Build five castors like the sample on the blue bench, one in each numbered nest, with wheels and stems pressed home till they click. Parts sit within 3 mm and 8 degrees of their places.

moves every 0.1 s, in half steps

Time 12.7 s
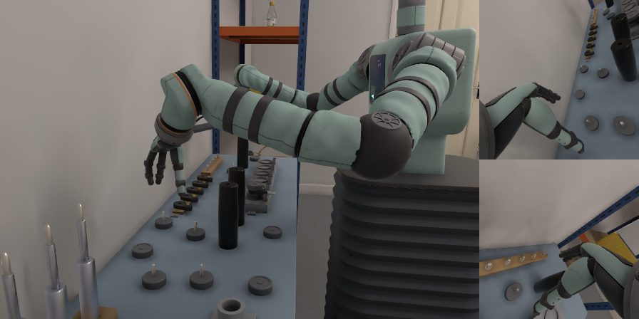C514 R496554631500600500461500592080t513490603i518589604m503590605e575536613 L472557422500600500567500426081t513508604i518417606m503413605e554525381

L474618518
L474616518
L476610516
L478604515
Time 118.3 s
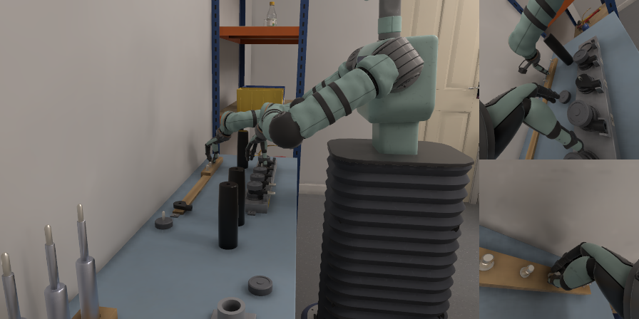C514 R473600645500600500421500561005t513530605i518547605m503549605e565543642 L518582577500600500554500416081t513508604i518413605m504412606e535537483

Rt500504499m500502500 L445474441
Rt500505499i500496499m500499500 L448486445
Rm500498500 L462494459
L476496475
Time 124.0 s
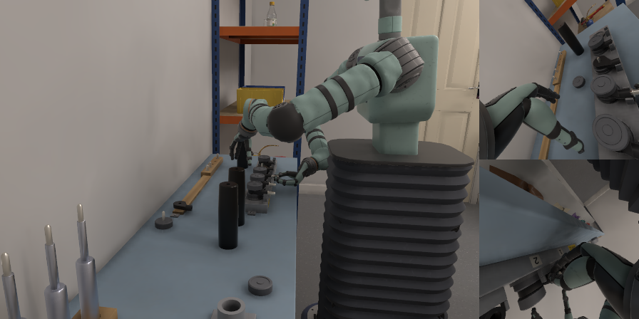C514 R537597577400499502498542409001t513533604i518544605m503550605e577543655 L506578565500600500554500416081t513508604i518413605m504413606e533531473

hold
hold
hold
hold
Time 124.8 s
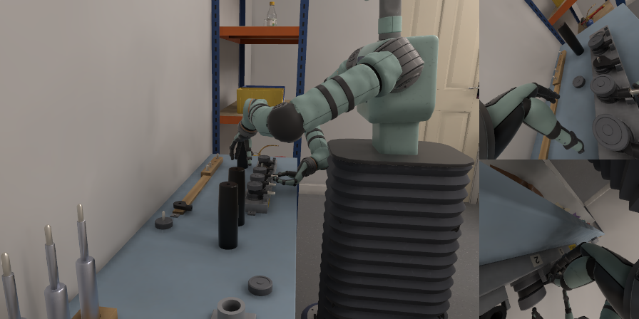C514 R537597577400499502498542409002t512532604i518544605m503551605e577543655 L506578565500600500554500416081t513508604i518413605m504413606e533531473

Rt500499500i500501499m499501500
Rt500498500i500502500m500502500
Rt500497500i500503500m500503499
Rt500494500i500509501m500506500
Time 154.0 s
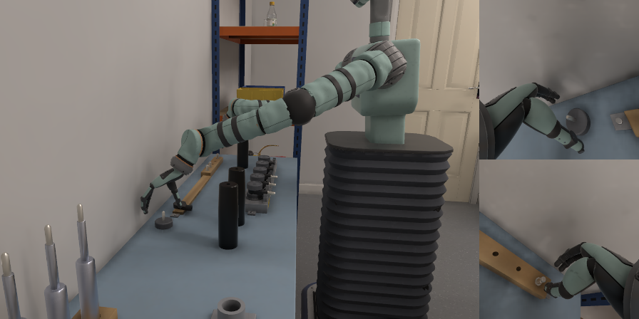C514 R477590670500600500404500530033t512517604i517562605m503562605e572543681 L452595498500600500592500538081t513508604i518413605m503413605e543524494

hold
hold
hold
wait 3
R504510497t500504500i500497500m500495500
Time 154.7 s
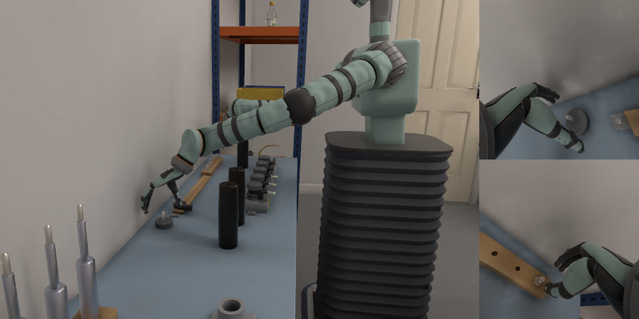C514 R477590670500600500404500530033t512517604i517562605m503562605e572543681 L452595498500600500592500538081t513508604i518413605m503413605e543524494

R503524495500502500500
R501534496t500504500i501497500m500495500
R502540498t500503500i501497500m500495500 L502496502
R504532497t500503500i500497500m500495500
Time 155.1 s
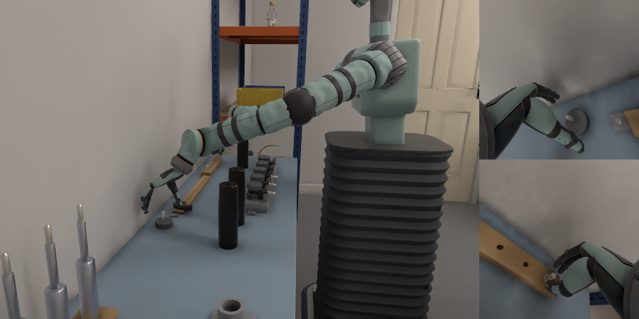C514 R477598669500600500405500530023t512521604i518558605m503555605e572545679 L452595498500600500592500538081t513508604i518413605m503413605e543524494

R504516499t500503500i500497500m500495500
R502504500t500503500i500497500m500495500 L504496501
Rt500503500i500497500m500495500
Rt500503500i500497500m500496500
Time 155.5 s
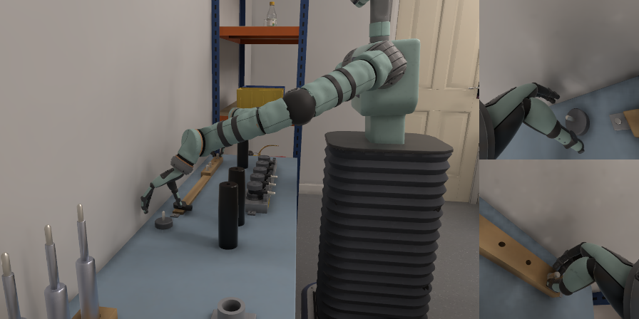C514 R477600669500600500405500530014t513524604i518554605m503549605e572546678 L452595498500600500592500538081t513508604i518413605m503413605e543524494

Rt500504500i500497500m500497500
R504498501t500504500i500497500
Rt500504500i500497500
Rt500504500i500497500
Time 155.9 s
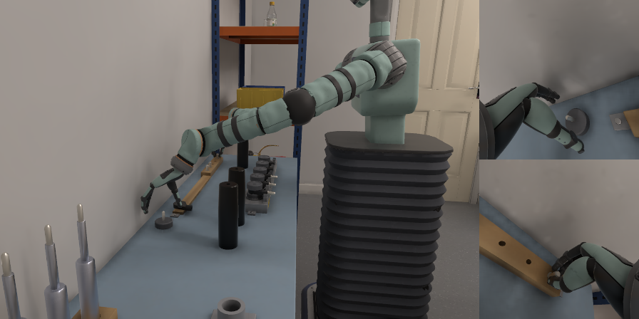C514 R477600669500600500405500530007t513529604i518551605m503547605e572546678 L452595498500600500592500538081t513508604i518413605m503413605e543524494

R502496500i500496500
Rt500501499i500501500m500499499
R502494500t500503499i500500499m500498499
R502488500
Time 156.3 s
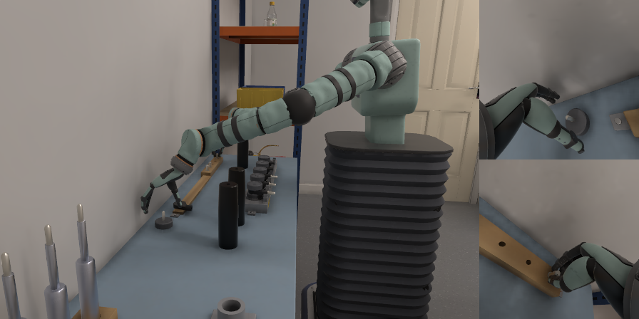C514 R477600669500600500405500530005t513530604i518550605m503547605e572546678 L452595498500600500592500538081t513508604i518413605m503413605e543524494

R502480502i500498500m500498500
R502468502
R504454499500498500500
R505444491504490501500t500503499m500498499
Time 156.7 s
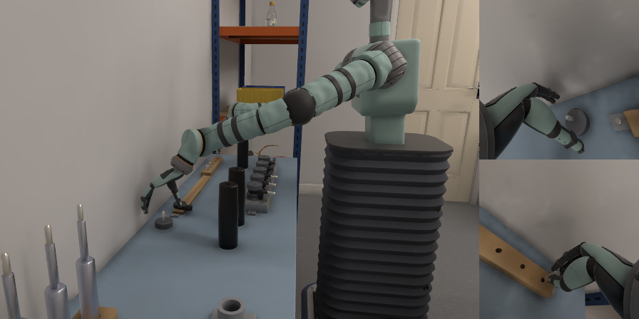C514 R477592669500600501404500529004t513531604i518549605m503546605e572545680 L452595498500600500592500538081t513508604i518413605m503413605e543524494

R507444477509482505500t500504499i500498499m500497499
R513456450519472507500t500505499e503496510
R521470420530462510500i499497499
R527484393538458515500t500506498
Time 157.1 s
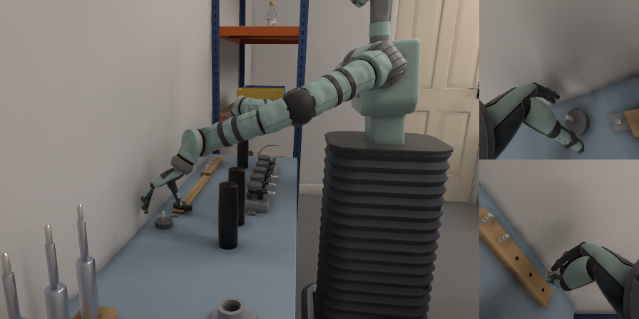C514 R480584656491598518401490504003t513531604i518549605m503545605e574545682 L452595498500600500592500538081t513508604i518413605m503413605e543524494

R531494376545456520500i499496499
R533500372547454520500i500496499
R534502372547454520500t500504499
R541502373549452521500t500503499i500497499e488510457
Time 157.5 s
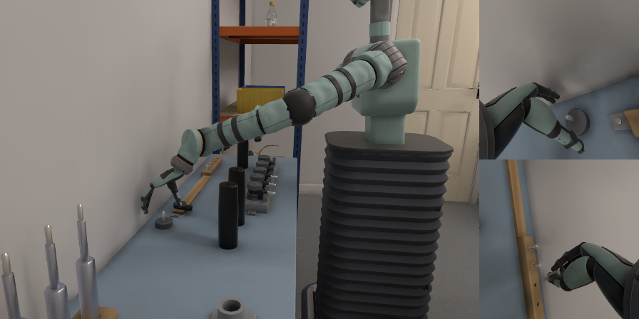C514 R487584628465582544409480464003t513531604i518549605m503545605e574551674 L452596498500600500592500538081t513508604i518413605m503413605e542524494

R552502380551452521500e489506465
R573502403549452521500e502510484
R593502428547454520500e515512506
R610504452547454520500t500505499e523510521
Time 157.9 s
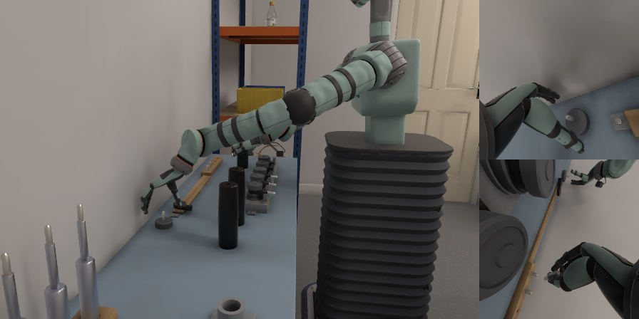C514 R503584608435554553432488428003t513531604i518549605m503545605e575553670 L452596498500600500592500538081t513508604i518413605m503413605e542524494

R625504466547454520500i500497499e527506531
R627504472547456520500t500506498e522502529
R625506472549456519500i500496499m501497499e517502522
R619512473549456519500e510500515
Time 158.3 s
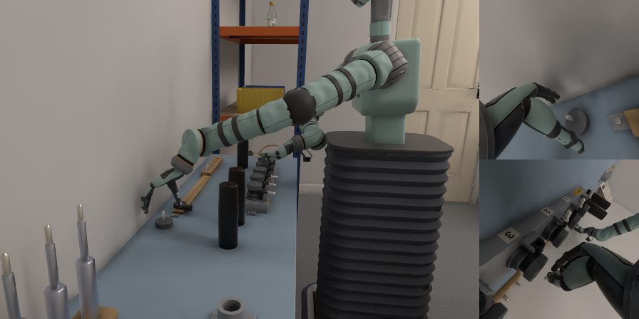C514 R530584600411524540462511408003t513531604i518549605m503545605e580554675 L452595498500600500592500538081t513508604i518413605m503413605e542524494

R610520478547456520500e501496508
R583538486545460518500e490492501
R554554494541464516500e483490494
R526552500530472512500e481490493
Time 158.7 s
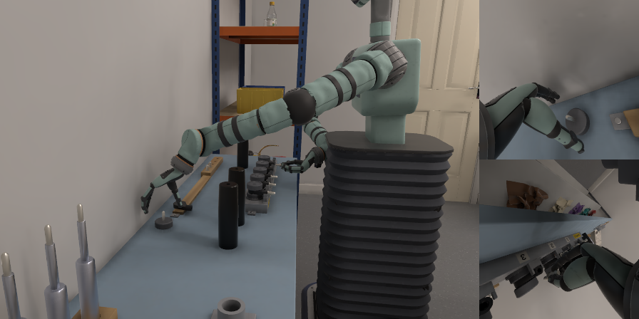C514 R546593597401501515486537408003t513531604i518549605m504545605e579553676 L452595498500600500592500538081t513508604i518413605m503413605e542524494

R508540503519484505500
R501520504510492503500
hold
R500498502
hold
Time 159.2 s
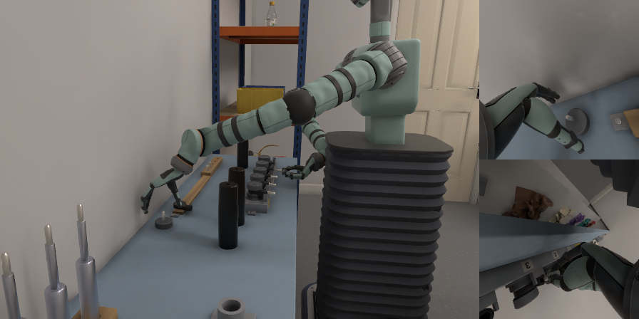C514 R546597597400499510491543410003t513531604i518549605m504545605e577552675 L452595498500600500592500538081t513508604i518413605m503413605e542524494

hold
R502498502
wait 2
R498496500
R492496499
R490496499
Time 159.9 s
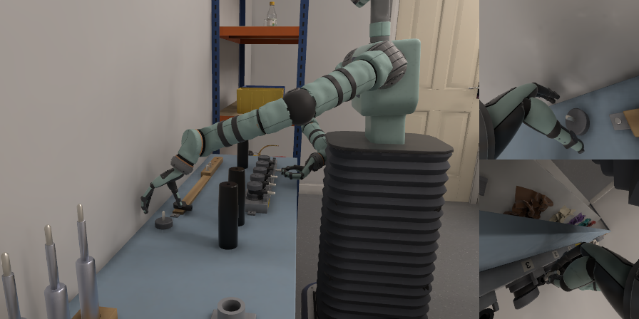C514 R545597596400499510491543410003t513531604i518549605m504545605e576552675 L452595498500600500592500538081t513508604i518413605m503413605e542524494

R490496501
R490498501
R488498504
R483496506
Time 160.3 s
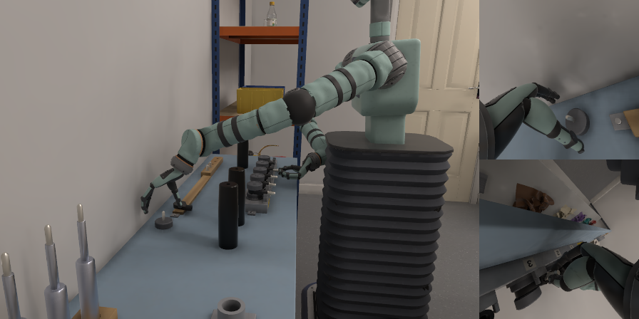C514 R543597597400499510491543410003t513531604i518549605m504545605e575551675 L452595498500600500592500538081t513508604i518413605m503413605e542524494

R479496507
R486496504
hold
hold
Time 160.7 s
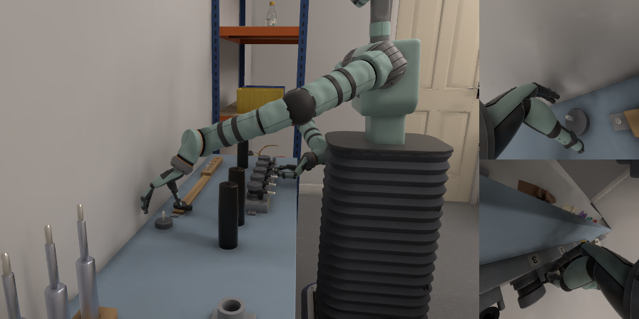C514 R539597597400499510491543410003t513531604i518549605m504545605e574549675 L452596498500600500592500538081t513508604i518413605m503413605e542524494

hold
hold
Rt500503499i500498499m500499499
Rt501500500i500499500m500499500
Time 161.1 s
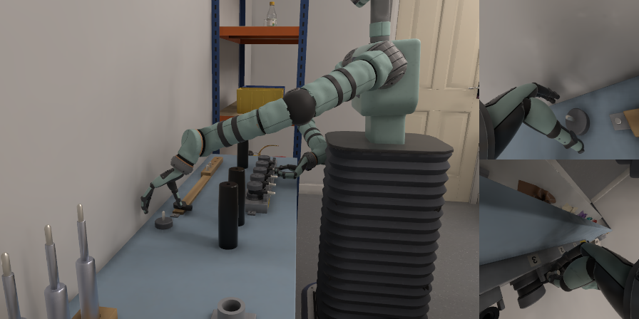C514 R539597597400499510491543410003t513531604i518549605m504545605e574549675 L452595498500600500592500538081t513508604i518413605m503413605e542524494

Rt500499500i500501500m500501500
Rt500498500i500502500m500502500
Rt499498500i500503500m500503500
Rt500497500i500503500m500503500
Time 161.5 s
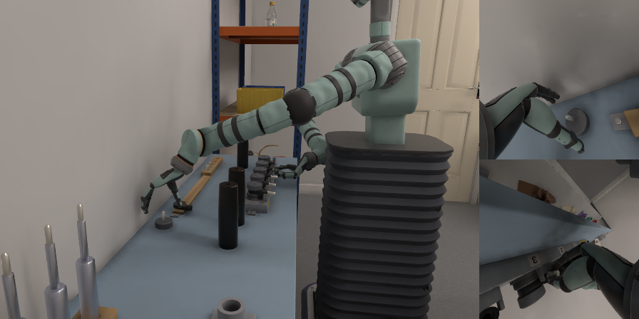C514 R539597597400499510491543410007t513529604i518551605m504547606e574549675 L452595498500600500592500538081t513508604i518413605m503413605e542524494

Rt500494500i500506500m500510500
hold
hold
Rt500498500
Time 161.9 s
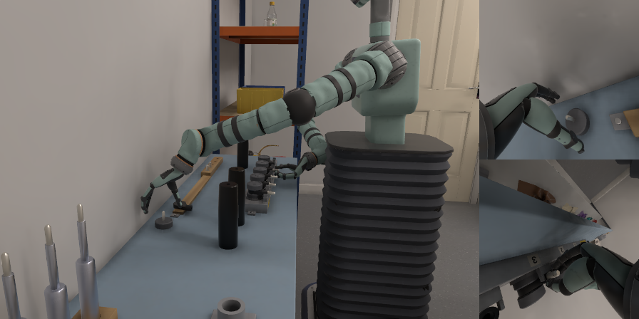C514 R539597597400499510491543410020t513523604i518556605m504556606e574549675 L452595498500600500592500538081t513508604i518413605m503413605e542524494

R506498501
R514498500
R520496497
R522494497e503504495
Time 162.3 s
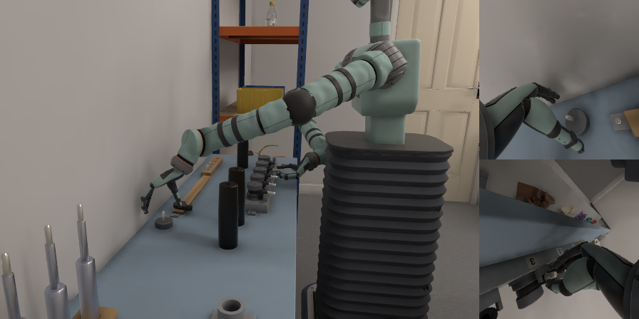C514 R542597597400499510491543410021t513523604i518557605m504557606e575551675 L452595498500600500592500538081t513508604i518413605m503413605e542524494

R518496497
hold
hold
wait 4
R500498502
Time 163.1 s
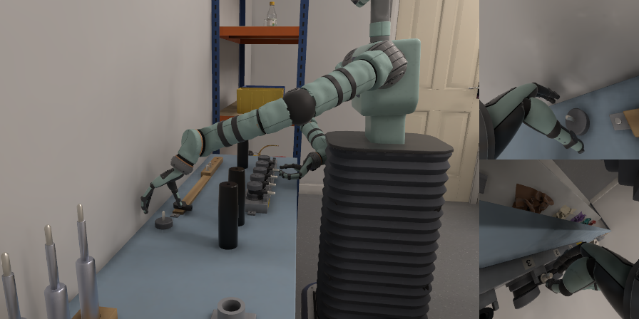C514 R544597596400499510491543410021t513523604i518557605m504557606e575551675 L452595498500600500592500538081t513508604i518413605m503413605e542524494

hold
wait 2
Rt500505500i499496500m500494499
hold
Ri500496500m500495500
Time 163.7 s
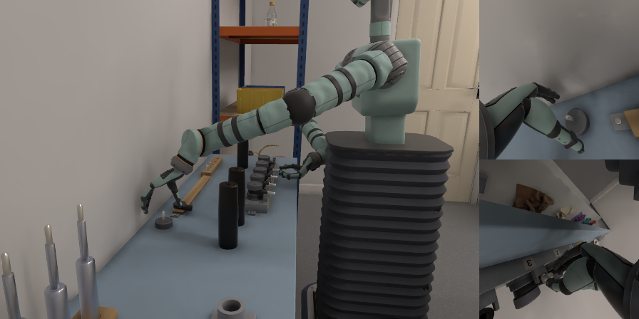C514 R544597597400499510491543410015t513526604i518554605m504553605e575551675 L452595498500600500592500538081t513508604i518413605m503413605e542524494

Rt500504500i500495500m500496500
Rm500496500
Rt499503500i500495500m500495500
Rt499504500i500495500m500495500
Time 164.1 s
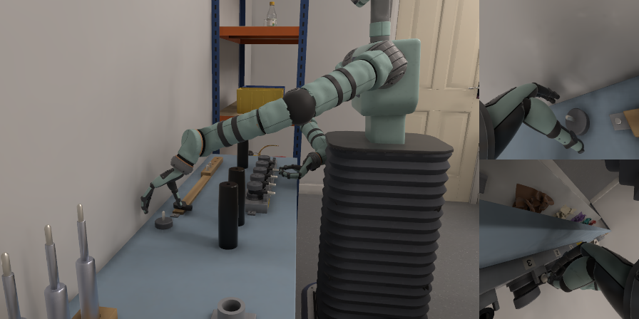C514 R544597597400499510491543410006t513529604i518549605m504548605e575551675 L452595498500600500592500538081t513508604i518413605m503413605e542524494

Ri500495500m500495500
Rt500504500i500495500m500496500
Rt500504500i500496500m500497500
R496498503t500504500
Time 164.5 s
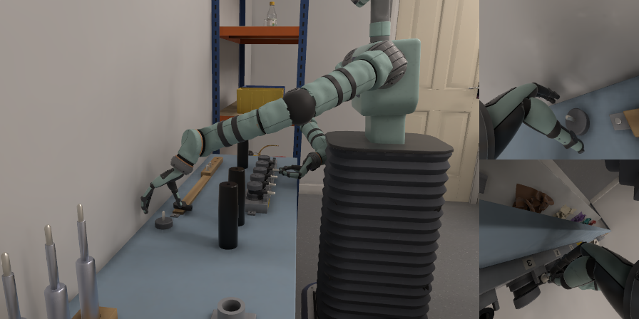C514 R544597597400499510491543410000t512534604i518544606m504543605e575551675 L452595498500600500592500538081t513508604i518413605m503413605e542524494

R488498504t501504498i500495498m500498499
R482498504t502517493i499487495m500494497
R480498505t505530483i497479489m501489494
Rt506535477i495475485m501487492
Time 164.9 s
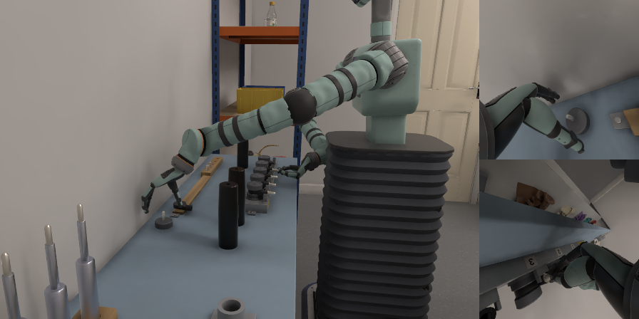C514 R542597597400499510491543410000t511538603i519537604m503540604e574550675 L453595498500600500592500538081t513508604i518413605m503413605e542524494

R492498503t506528483i496483490m502490494
R502498500t506522488i498489493m502492495
R516498498
R520496497t505515493i499493496m502495497
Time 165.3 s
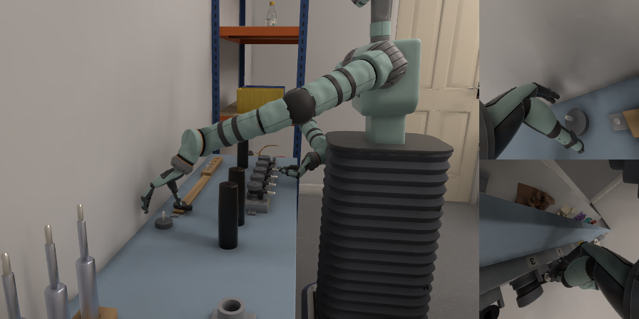C514 R543597598400499510491543410000t510541602i517535603m502540604e575551676 L452596498500600500592500538081t513508604i518413605m503413605e542525495

R514496500t507525485i498485491m502491495
Rt507526484i498484490
Rt507526483m501489493
Rt506527482i498483489
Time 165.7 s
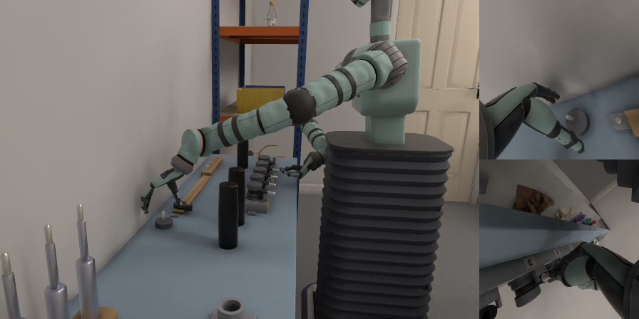C514 R544596597400499510491543410000t511541602i517536603m505541605e576551676 L452595498500600500592500538081t513508604i518413605m503413605e542524494

R504496499t506524486i498487492m499490494 L502504502t500494500i500507500m500506500
R512494498498502498500t503505496i501502500m499503499 L502514502t500489500i500512500m500512500
R518480497491508493500t501483502i502520503m499517502e508506501 L504526501t500488500i500512500m500512500
R522458497484516488500t500474502i502522503m499520502e515510504 L505536503t500488500i500511500m500512500
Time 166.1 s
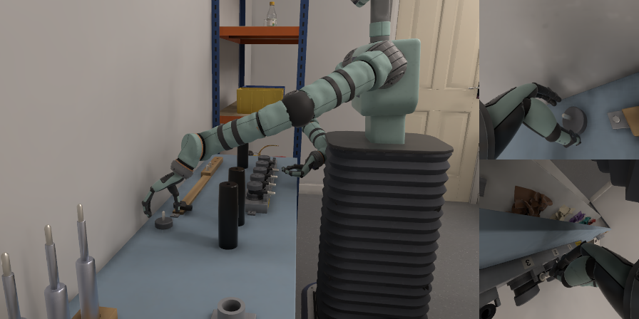C514 R546595597401502513489540409000t511542601i518540603m503546604e577552676 L452599498500600500592500538062t513498604i518425605m503423605e542527497

R520434495473524482500i502521503m499515502e527516508 L503534504t500488500i500507500m500512500
R509410495462532475500i500513501m500508500e535524503 L502522502t500489500i500507500m500503500
R496400501457538470500i499506500e540530496 L504508501t500499500i500502500m500501500
R485406508455542468500t501498500e540534484 L504502501t500495500i500504500m500503500
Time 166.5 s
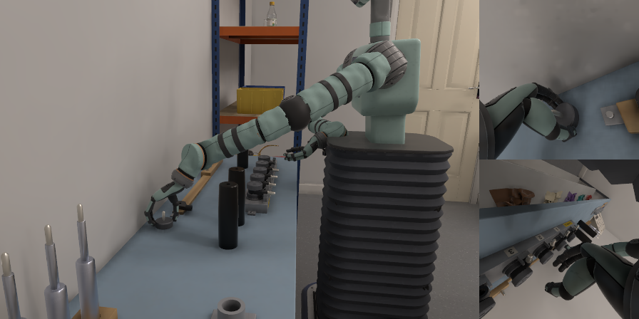C514 R548578597409527531473520406032t511517604i519562606m503562606e585557677 L452605498500600500592500538046t513489605i518431605m503430605e541530502

R469424521455542468500 Lt501480496i500514498m501510498
R447450538455542470500 Lt503465490i499523495m501514497
R428470550455542470500t501500501i499500499m500500499 Lt504461487i499525494m501514497
R418484560453542468500e505500505 Lt503464488i499524494m500515497
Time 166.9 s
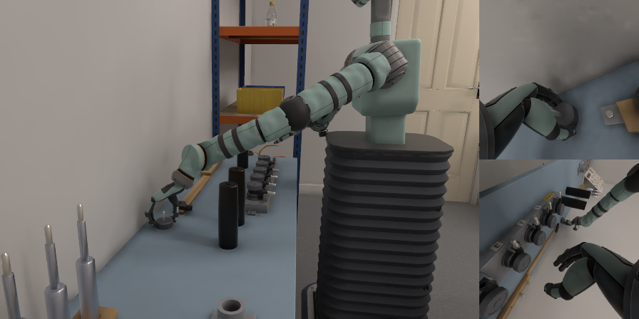C514 R538568605433561542446499416033t512516604i519562606m503563606e591562675 L452606498500600500592500538042t513488604i518434605m503432605e541530503

R410492565453544466500e493494505 L502492502t502469491i499521495m500513497
R405494570451546465500e484490500 L505486505t501475494i499516497m501510498
R405492572451546467500 L510472517500508500500t501482497i499512499m501508499
R409492569453544468500 L521456535500516500500t500487498i499509499m501506499
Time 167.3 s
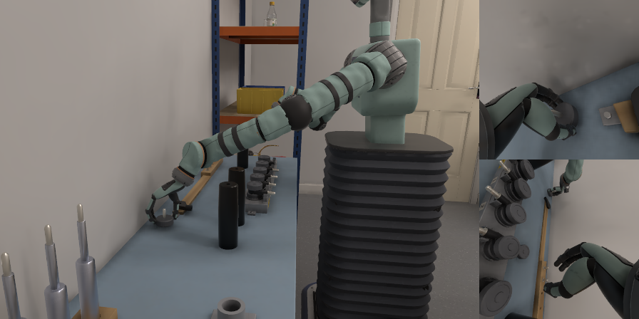C514 R518568619467589531420491441033t513516605i518562605m503563605e588560675 L453603500500600500593500536043t513488605i518433605m503432605e542528498

R412494567457540470500 L534442556500526500500t500490499i499507499m501505499
R414494567459534469500 L545432576500536500500t500492499i499505499m501504499
R414496567466520472500 L553426591502544500500t500492499e515458449
R416498566475496481500 L556422599502548498500t501487498i499507499m500505499e509454462
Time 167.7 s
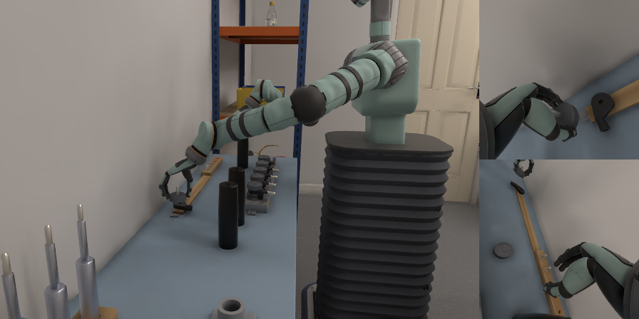C514 R499567632495600507407498464033t513516605i518562605m503563605e579554675 L461590516499600499599501511044t513489605i518433605m503432605e547521485

R420496564484474490500 L557422601502548498500t501480497i499511499m500508499e503462477
R424496559494456497500 L554426599502548498500t502473494i499516497m500510498e498464488
R438496549498454500500 L554434599502548498500
R460496532500466502500 L557446601502546498500t502475495
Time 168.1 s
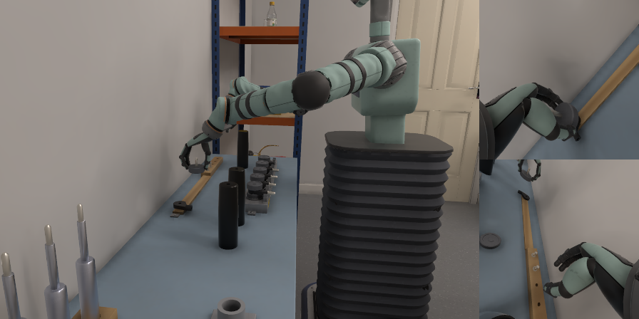C514 R483567644501600499420501439033t513516605i518562605m503563605e568542677 L473574538499600500597501475043t513488604i518434605m503433605e547513481

R478496519500480502500 L559460603500546498500t501477496i500514498
L562478608500546498500t501480496i500513498m501509498
R500496502 L562490612502546500500t501482497i499511499m501507499
L562494612502546500500t501485498i499509499m501506499
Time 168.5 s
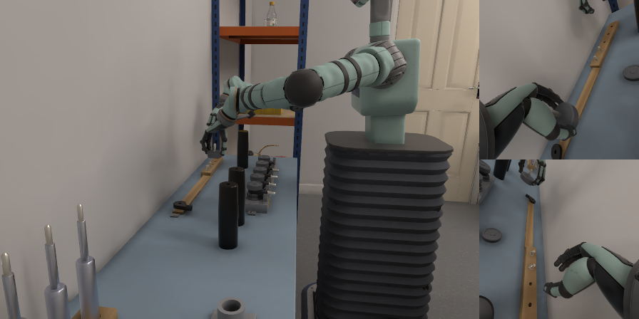C514 R480567647501600499426500433033t513516605i518562605m503563605e565539676 L485570561499600499583500444043t513488605i518433605m503433605e544512486

L562496612502544498500t500487498i499508499
L562496612500544498500t500488498i499508499
L562496612500544500500
L562498610502544500500t501484498i499510499
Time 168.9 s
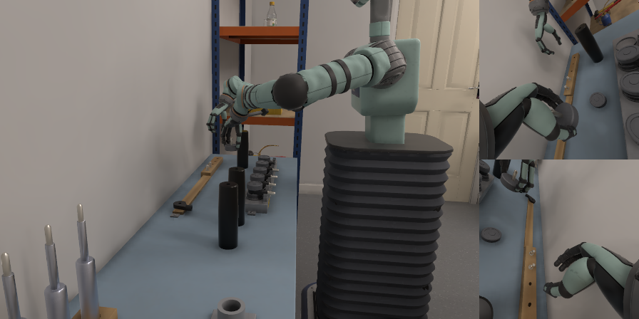C514 R480567647500600500426500433033t513516605i518562605m503563605e565539676 L499570586500600499559500419044t513489604i518433605m503433606e537516499

L562504610502538500500t501480497i499512498m501508498e475510580
L560512609500528500500t501478496i500513498m501509498
L562524608500518500500t501479496
L564536612502508500500t501480496i499512498m501508498
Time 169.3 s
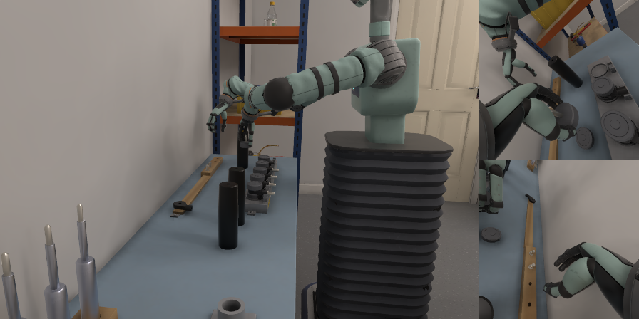C514 R480567647500600500426500433033t513516605i518562605m503563605e565539676 L512573611500600499539499408043t513489604i518434605m503433605e533519518

L562540610502502500500
L559540607t501481497i499511498
L559540601
L553538591t501482497i499510498
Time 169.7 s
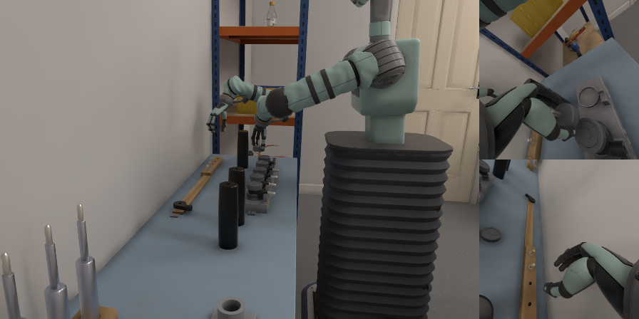C514 R480567647500600500426500433033t513516605i518562605m503563605e565539676 L525583635500600499538499407043t513489604i518434605m503433605e536528541

L543530573t501483498i499510499m500507499
L529518548
L516508526
L507502507t501482497
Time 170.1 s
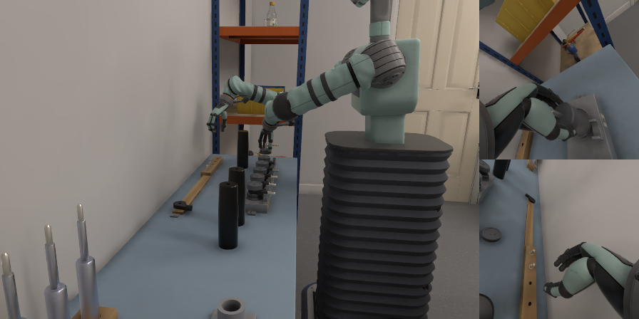C514 R480567647500600499426500433033t513516605i518562605m503563605e565539676 L531588648500600499538499408043t513489605i518434606m503433606e542531553

hold
hold
hold
hold
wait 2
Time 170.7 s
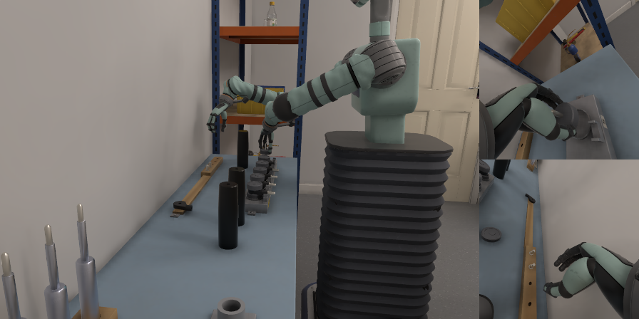C514 R480567647500600499426500433033t513516605i518562605m503563605e565539676 L531588648500600500538500408043t513489605i518433606m503433606e542532553

R503496495 L499496494
hold
R501496496
hold
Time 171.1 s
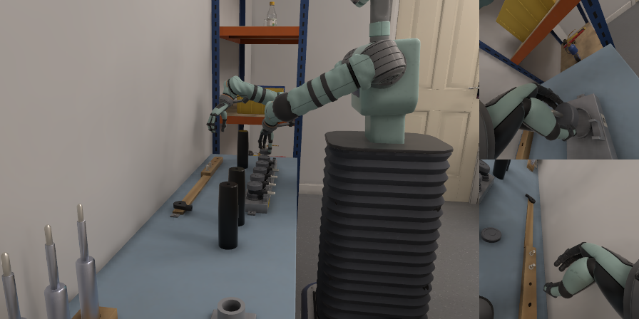C514 R480567646500600499426500433033t513516605i518562605m503563605e565539676 L531588648500600500538500408043t513489605i518433606m503433606e542532553

hold
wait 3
L504516497
L506534499
L506530499
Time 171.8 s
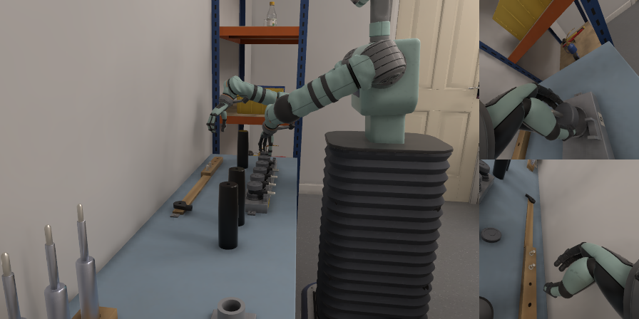C514 R480567646500600500426500433033t513516605i518562605m503563605e565539676 L531592648500600500538500408043t513489605i518433606m503433606e543534554

L502522498
L502516498
L504512497
L502508498t500483497m501508498
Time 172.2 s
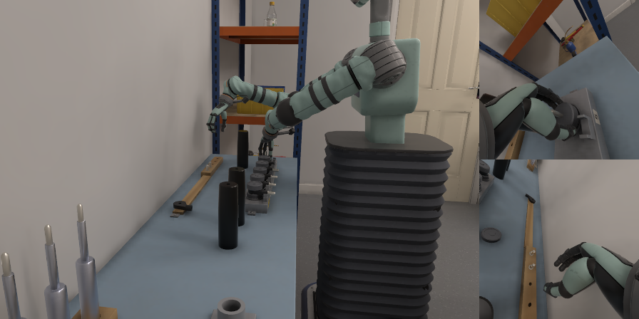C514 R480567646500600500426500433033t513516605i518562605m503563605e565539676 L532597648500600500538500408043t513489605i518433606m503433606e545536554

L502504498
L502500498
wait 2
Lt500481497
hold
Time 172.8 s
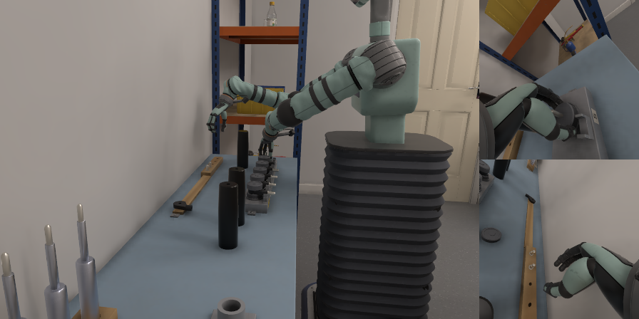C514 R480567646500600499426500433033t513516605i518562605m503563605e565539676 L531598648500600500538500408043t513489605i518434606m503433605e545536555

hold
L502498498t500491499i500505499m501504499
L502500498t501500500i500501500m500501500
L502498498t500501500i500499500m500499500
L502496498t500501500i500498500m500498500
L502488498t500502500i500498500m500498500
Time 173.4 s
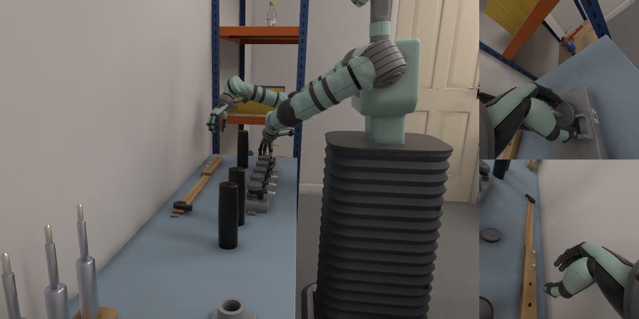C514 R480567646500600499426500433033t513516605i518562605m503563605e565539676 L531598648500600500538500408047t513491605i518432605m503431605e545536555

L501478496t500502500i500497500m500497500
L496464488500496500500t500507500i500492500m500492500
L491454477500488500500t500510500i500489500m500489500
L475452455500472500500
